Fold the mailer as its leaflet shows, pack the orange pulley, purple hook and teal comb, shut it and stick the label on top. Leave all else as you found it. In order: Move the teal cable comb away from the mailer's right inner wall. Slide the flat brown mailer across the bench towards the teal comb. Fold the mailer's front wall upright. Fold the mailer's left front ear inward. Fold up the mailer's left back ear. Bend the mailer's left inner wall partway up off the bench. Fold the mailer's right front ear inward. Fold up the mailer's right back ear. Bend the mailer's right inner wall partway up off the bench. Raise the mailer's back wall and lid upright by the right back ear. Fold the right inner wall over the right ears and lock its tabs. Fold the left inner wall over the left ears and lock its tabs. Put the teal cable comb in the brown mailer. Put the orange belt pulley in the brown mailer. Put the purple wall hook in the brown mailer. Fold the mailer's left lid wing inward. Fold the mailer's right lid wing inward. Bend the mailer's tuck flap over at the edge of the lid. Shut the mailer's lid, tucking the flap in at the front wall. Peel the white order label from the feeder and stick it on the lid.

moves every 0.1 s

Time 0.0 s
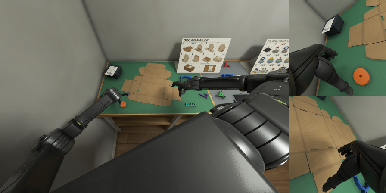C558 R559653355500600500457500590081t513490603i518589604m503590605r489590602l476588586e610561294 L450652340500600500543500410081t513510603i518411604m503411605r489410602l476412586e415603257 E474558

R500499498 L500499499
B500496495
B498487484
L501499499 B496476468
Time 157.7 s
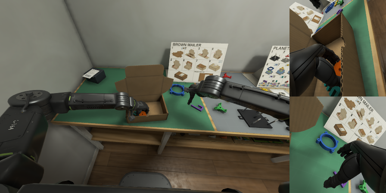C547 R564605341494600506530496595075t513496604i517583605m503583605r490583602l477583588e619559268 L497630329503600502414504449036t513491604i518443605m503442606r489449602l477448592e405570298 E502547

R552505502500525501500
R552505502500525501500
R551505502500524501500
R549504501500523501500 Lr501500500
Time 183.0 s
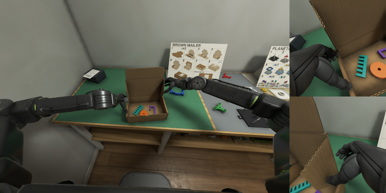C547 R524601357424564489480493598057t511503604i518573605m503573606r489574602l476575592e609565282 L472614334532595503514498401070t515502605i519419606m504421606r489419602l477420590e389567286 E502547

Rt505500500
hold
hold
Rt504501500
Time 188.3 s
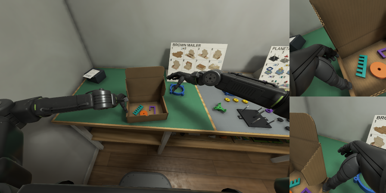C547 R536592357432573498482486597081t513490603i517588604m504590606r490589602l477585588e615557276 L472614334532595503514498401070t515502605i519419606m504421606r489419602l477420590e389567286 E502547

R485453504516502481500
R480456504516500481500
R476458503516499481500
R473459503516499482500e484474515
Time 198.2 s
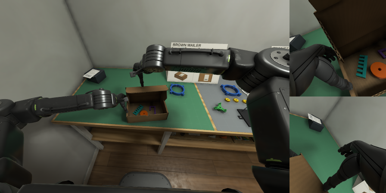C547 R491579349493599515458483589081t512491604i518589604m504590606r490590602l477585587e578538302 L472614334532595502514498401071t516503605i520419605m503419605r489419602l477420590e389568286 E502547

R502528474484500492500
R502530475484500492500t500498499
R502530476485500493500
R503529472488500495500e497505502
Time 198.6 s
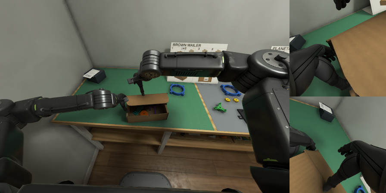C547 R492588340501600498457502590081t512489603i518589604m504590606r490590602l477585587e576540303 L472614334532595502514498401071t516503605i520419605m503419605r489419602l477420590e389568286 E502547

R504526467491499496500t501499500e501502500
R504523463e502494498
R505520462499500499500e505489496
R505515464506500503500
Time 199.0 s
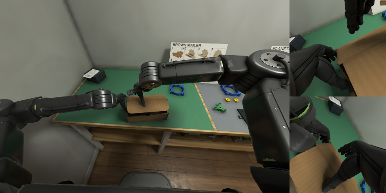C547 R492595330504600491457510590081t512489603i518589604m504590606r490590602l477585587e576539303 L472614334532595502514498401071t516503605i520419605m503419605r489419602l477420590e389568286 E502547

R505510468513500506500t501500500
R505508476519500509500
R504508485521500511500t501501500
R503512496521499512500
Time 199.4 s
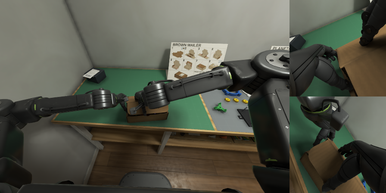C547 R494599321497600509457491590081t514488603i517591604m504590606r490590602l477585587e580540302 L472614334532595502514498401071t516503605i520419605m503419605r489419602l477420590e389568286 E502547

R502515505521498511500
R501518511520496510500t499501501
R501519516519493508500i501497501
R501518519515488504500t498503501
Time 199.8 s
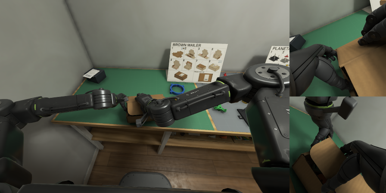C547 R494603323485594530456466583081t514487602i517590604m504590606r490590602l477586587e583549302 L472614334532595502514498401071t516503605i520419605m503419605r489419602l477420590e389568286 E502547

R502516520511485499500
R502511516507487497500t497504501 Lt497498500
R502507511t495505501i500496501
Ri500495502
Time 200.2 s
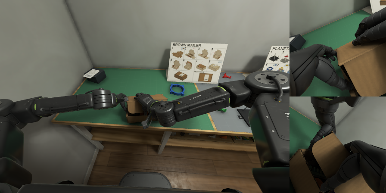C547 R494606328481591537446458573081t516488603i518592603m504590606r490590602l477586587e587552300 L472614334532595502514498401071t516503605i520419605m503419605r489419602l477420590e389568286 E502547

Rt494504501
Rt493504501i501494502
Ri501493502
Rt493505500i501492502
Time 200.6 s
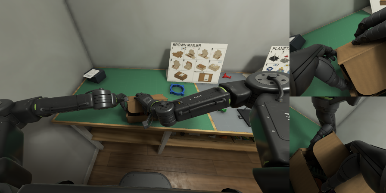C547 R494606328480590538445458572081t515489603i517592603m504590606r490590602l477586587e587553300 L472614334532595502514498401071t516503605i520419605m503419605r489419602l477420590e389568286 E502547

R501502505501497497500
R501502507502492494500i501491503
R501502508504487491500t494504500i501490503
R502503509504485489500t494504501i501488504
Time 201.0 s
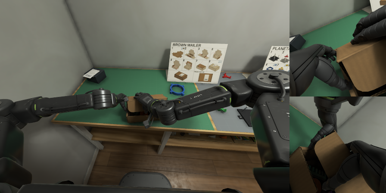C547 R494606329481590539439458568081t514491603i516592603m504590606r490590602l476587586e588551300 L472614334532595502514498401071t516503605i520419605m503419605r489419602l477420590e389568286 E502547

R502504508504484488500i502487504
R501505508503485486500t493505501i503485505
R500508506501488486500t492505500i504484504
R500511503499493489500t492505500i504485504
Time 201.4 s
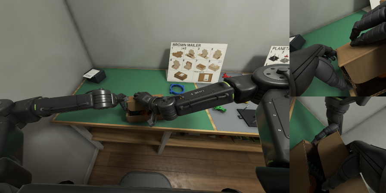C547 R494607330486590541425463556081t513491603i516587605m504590606r490590602l476587586e587546300 L472614334532595502514498401071t515503605i520419605m503419605r489419602l477420590e389568286 E502547

R502512498495497492500t493504500i504488503
R506509492489501495500t494504500e494485500
R507507488483504496500e494478499 L502516499
R504505486479507495500 L502513499
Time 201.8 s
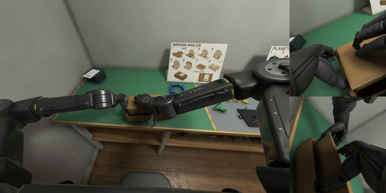C547 R495609327491594533423473558081t511492603i518586605m504590606r490590602l476587586e586542300 L472614334532595502514498401071t516503604i520419605m503419605r489419602l477420590e389568286 E502547

R502505485477508494500i502490502 L502510499
R500506485477509494500 L502507499
R499508486479509495500t502497500i501495500 L502504499
R500510487483508496500t505495500i500497500 L502501499
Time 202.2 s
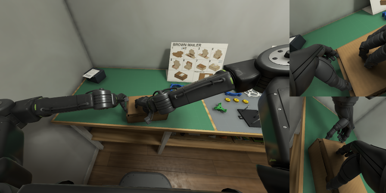C547 R496611322498599512428490568078t507495603i519580607m504590606r490590602l476587586e581535300 L472614334532595503514498401072t515503604i519419605m503419605r489419602l477420590e390567286 E502547

R500512489488506497500t505496500i500498500 L500494499501501501500
R501513491492505497500i499497501 L497483500501504501500
R501511493 L493475502502509501500
R501508494i499506499m500498500 L487474503502516502500t500501500i500499500e485480485
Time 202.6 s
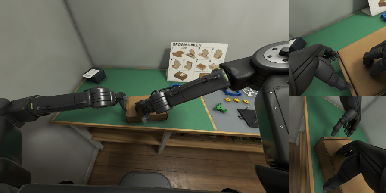C547 R495614318501600499433502574081t512490603i519580607m503593604r490590602l476587586e578535300 L472610333531595502511499401069t513502605i518420605m503419605r489419602l477420590e388565284 E502547

R501508496498501499500i499507498 L487481504502517502500t500501500
Ri500507498m501494501
Ri500507498m501492502 L495495502501506500500
Ri500505498
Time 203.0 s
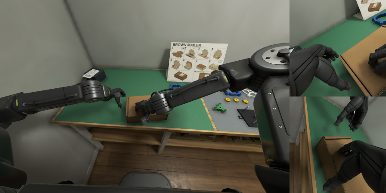C547 R496614318501600499434501575081t512490603i517587605m502594603r490590602l476587586e578536300 L468605335529596500496501400071t513503605i518419605m503419605r489419602l477420590e385561281 E502547

Rm502491503
Rm502491504
R500500500500500500500i500500501m502490504
Rm502489504
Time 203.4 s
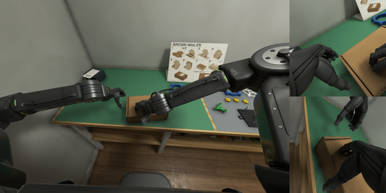C547 R496614318501600500434501575081t512490603i517590604m503593604r490590602l476587586e578536300 L468605335529596500495501400071t513503605i518419605m503419605r489419602l477420590e384561280 E502547

Rm502489503
R501501498m501490502
Rm501490502
hold
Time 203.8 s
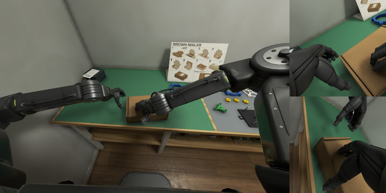C547 R496614318500600500434500575081t512490603i517589604m504589606r490590602l476587586e579536300 L468605334529596499495501400071t513503605i518419605m503419605r489419602l477420590e385561280 E502547

hold
R501504497498499499500 L500499498
R502507494497499498500 L500498497
R502508493497499497500m500493501 L500497496
Rm501492501
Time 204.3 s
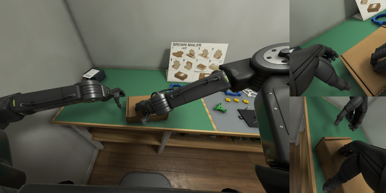C547 R496614317501600499434501575081t512490603i517589604m503591605r490590602l476587586e579535300 L468604334529596500495501400071t513503605i518419605m503419605r489419602l477420590e384561279 E502547

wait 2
Rm502488502
Rm503487503
hold
Rm503486503 L499499498
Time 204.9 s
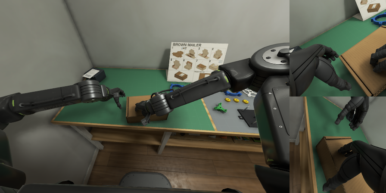C547 R496614317502600500434501575081t512490603i517589604m502593604r490590602l476587586e578535300 L468604334529596500495501400071t513503605i518419605m503419605r489419602l477420590e384561279 E502547

L499498498
R501506497m503485503
Rm503484503
hold
Rm503483504
hold
Rm503482504
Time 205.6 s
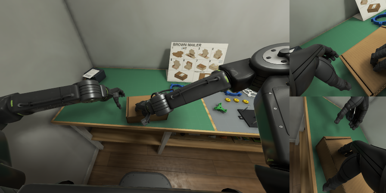C547 R496614317501600500434501575081t512490603i517589604m503592605r490590602l476587586e578535300 L467604333529596500495501400071t513503605i518419605m503419605r489419602l477420590e384561279 E502547

hold
Rm503481503
hold
Rm504481502
Rm504480502
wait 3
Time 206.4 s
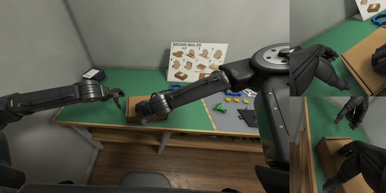C547 R496614317501600500434501575081t512490603i517589604m505587605r490590602l476587586e579535300 L467604333529596500495501400071t513503605i518419605m503419605r489419602l477420590e384561279 E502547

Rm501485502
Rm500488502
Rm500490502
Rm500491502
Rm500492503
Rm500493503
Rm499494503
Rm499495502
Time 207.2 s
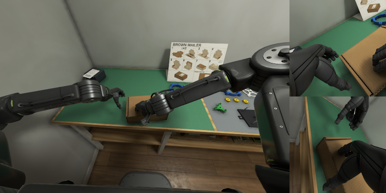C547 R496614317501600500433501574081t512490603i517589604m504585606r490590602l476587586e578535300 L467604333529596500495501400071t513503605i518419605m503419605r489419602l477420590e384561279 E502547

Rm499495502
Rm499496502
Rm499497502
Rm499498502
Rm499499502
Rm499500501
Rm499501501
Rm499501501
Rm499502501
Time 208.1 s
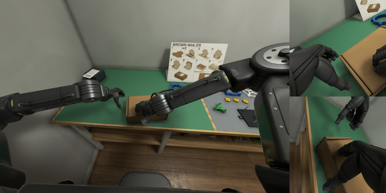C547 R496614317501600500433501574081t512490603i517589604m504587605r490590602l476587586e578535301 L467604334529596500495501400071t513503605i518419605m503419605r489419602l477420590e384561280 E502547

hold
Rm499502501
Rm499503501
hold
Rm499503501
Rm499504501
hold
Rm499505501
hold
Rm499506501
hold
R500506500t500507501i500494501m499499501r500497500l500497501 L497500502t500498500i500504500m500503500r500503500l500503501
R500499501t500513501i500489501m500492500r500491500l500493503 L483498511505499502500t500493500i500510500m500509500r500509500l500508502
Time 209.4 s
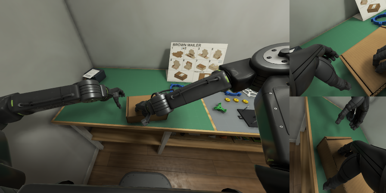C547 R496614316502600499433502574080t512494604i517585605m504588605r490588602l477584588e578535301 L467604334529596500495501400067t513501605i518421605m503421605r489421602l477423591e384561280 E502547

R501489501t500515501i500486501m500489500r500487500l500489505 L466496521511497504500t500489500i500513500m500512500r500512500l500506502
R507473504497499499500t500513500i500488500m500488500r500488500l500488503 L452494529516495506500t500490500i500506500m500505500r500505500l500504500
R514459509499497500500t500511500i500489500m500488500r500488500l500490501e514467481 L446493531519494506500t500497500i500504500m500505500r500505500l500501499
R528463518500495500500t500507500i500496500m500488500r500489500l500496500 L445493532520494506500t500497500l499500499
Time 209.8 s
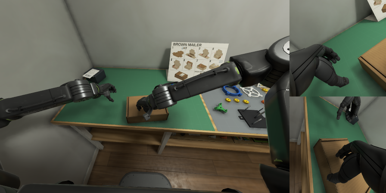C547 R499606318503600497432504573048t512510604i517569606m504573605r490572602l477568592e581530297 L453602343524596517500517402048t513492605i518431605m504431605r489430602l478432593e379561271 E502547

R541475529500492501500t500504500i500496500m500495500r500495500l500498499 L445494533519494506500i500502500m500501500l499499498
R550487537500491501500t500502500i500497500m500495500r500496500 L445495534519494507500t500487499i500507500m500503500l499498498
R555494542501490502500t500504500m499500500l500499500e543514478 L444497535519494507500t500498500i500501500m500501500l500498498
R556497542502489502500t501512498i500494499m500497499e542523480 L444499534519494507500i500499500l500499499
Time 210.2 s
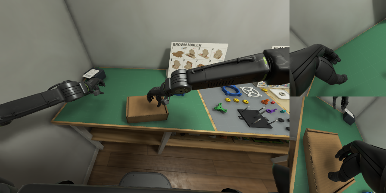C547 R513601329502600497425503566039t512515604i517566606m503568605r490566602l477568592e592526289 L434601355516591538504538407039t513485605i518435605m504433605r489432602l477430592e376561264 E502547

R556498541502489501500t500501500i500498500m500499500 L444502533520494507500i500497500m500499500
R557498541502489501500t500496500i500501500m500498500 L445505533520494507500
R556498541502489501500 L445508534520494506500
R557498541501489501500 L445512534519494506500
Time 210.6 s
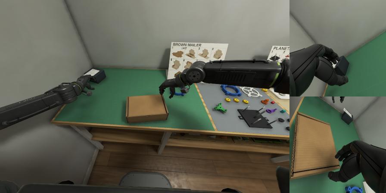C547 R531601343500600499418501557039t513514604i517565605m503565605r490566602l477568592e604536284 L416602367506582557507557418043t513488605i518433605m504432605r489432602l477431591e374563261 E502547

R556498541501488501500 L445515534519494506500e505515508
R556498540501488501500 L446517534519494506500
R556498540502488501500 L447518534519495506500
R556498540502489501500 L447519533519495506500
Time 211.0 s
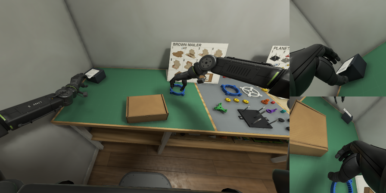C547 R549600357499600499411499546040t513513604i517565605m503565605r490566602l477568592e607545283 L398606379497568573507573432043t513488605i518433605m504432605r489432602l477431591e376569263 E502547

R553498538502490501500e487515515 L450520531517495506500
R538498527502492501500 L464516522513496504500
hold
R508499505501498500500 L493503503
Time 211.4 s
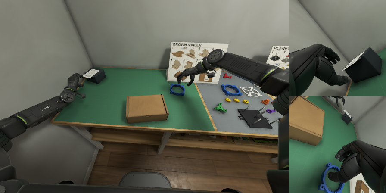C547 R560600365497600501408497538040t513513604i517565605m503565605r490566602l477568592e604549286 L386611386492558581506582442043t513488605i518433605m504432605r489432602l477431591e381577268 E502547

R503499500
hold
hold
L501502511t500495500i500505500m500505500r500505500l500506500
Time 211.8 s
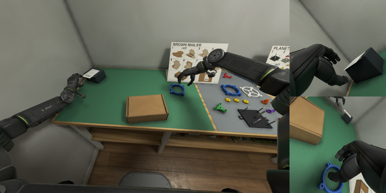C547 R561600365498600501408497538040t513513604i517565605m503565605r490566602l477568592e603549287 L386611387492557582506582443043t513488605i518433605m504432605r489432602l477431591e381578268 E502547

L501505521
L501507530t500495500i500505500m500505500r500505500l500506500
L500507533t500495500i500505500m500505500r500505500l500506500
L500506530t500495500i500505500m500505500r500505500l500506500
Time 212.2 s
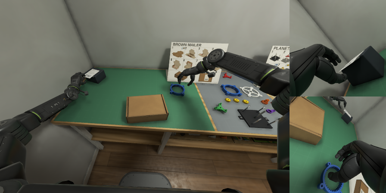C547 R560600365498600501408498539040t513513604i517565605m503565605r490566602l477568592e603549287 L386613396492557582506582443030t513482605i518440605m504440605r489439602l477440591e387582275 E502547

L500504527t500495500i500505500m500505500r500505500l500505500
L500502522t500494500i500505500m500505500r500505500l500505500
L500500518t500494500i500505500m500505500r500505500l500505500
L500499511t500495500i500505500m500505500r500505500l500505500
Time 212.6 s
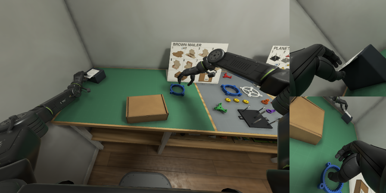C547 R560600365498600501408498539040t513513604i517565605m503565605r490566602l477568592e603549287 L386615403492557582506582443016t513475605i518446605m504446605r489445602l477446591e395583284 E502547

Lt500494500i500505500m500505500r500505500l500504500
Lt500494500i500505500m500505500r500505500l500504500
L500499499t500494500i500505500m500505500r500505500l500504500
Lt500494500i500505500m500505500r500505500l500504500
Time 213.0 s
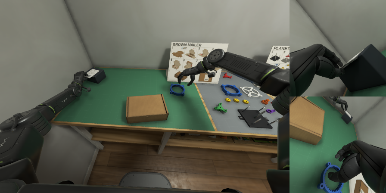C547 R560600365498600501408498539040t513513604i517565605m503565605r490566602l477568592e603549287 L386615405492557582506582443004t513468605i518452606m504452605r489452602l477451591e396583286 E502547

Lt499494500i500506500m500505500r500505500l500505500
Lt500495499i500504500m500501500r500506500l500505500
Lt500490496i500504498m500502498r500505500
Lt502483493i499507496m500504497r501503499
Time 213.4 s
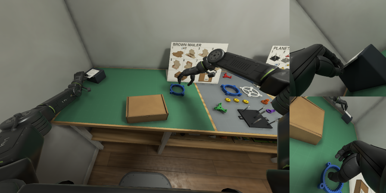C547 R560600365498600501408498539040t513513604i517565605m503565605r490566602l477568592e603549287 L386614405491557582506582443002t513468605i518455606m504453605r489455603l476457592e397583286 E502547

L501499499t502478490i499508495m500505497r501504498
L501495498t502480491i499508496m500504498r501505498
L500491498t502482492m500505498l500501500
L500486497t502483493m500506498r501506497
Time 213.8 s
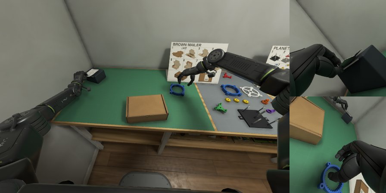C547 R560600365498600501408498538040t513513604i517565605m503565605r490566602l477568592e603549287 L386613405491557582506582443000t513464604i517455605m503455604r489457603l476457592e396583285 E502547

L499480495t502485494i500509497m500503499r501505498
L498471490r501503499
L499463485i499510496r500501500e476482481
L510459481500500500500
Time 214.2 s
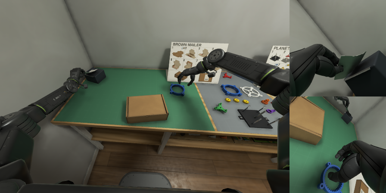C547 R561600365498600501408498538040t513513604i517565605m503565605r490566602l477568592e603549287 L385604402491557582506582443000t513463604i518455605m503455605r490460601l476458592e391580281 E502547

L526460480t501486494i499511496m501505498
L545468481500499500500
L559475483
L567481484499499500500
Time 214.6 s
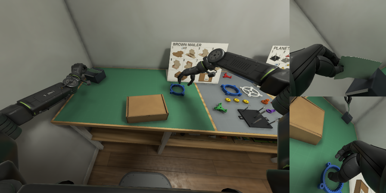C547 R561599365498600501408498538040t513513604i517565605m503565605r490566602l477568592e603549287 L399594396490557582507582444000t514463604i519455605m504455605r490460601l476458592e384573276 E502547

L570484485e504492509
L571485486499499500500e508493513
L571486486
L571488486
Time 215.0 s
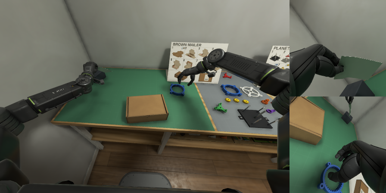C547 R560600365498600501408498539040t513513604i517565605m503565605r490566602l477568592e603549287 L421589392489557581507582443000t514463604i519455605m504455605r490460601l476458592e386571279 E502547

L572491486
L572494486500499500500e526507527
L572496486e530507529
L573498486e535509530
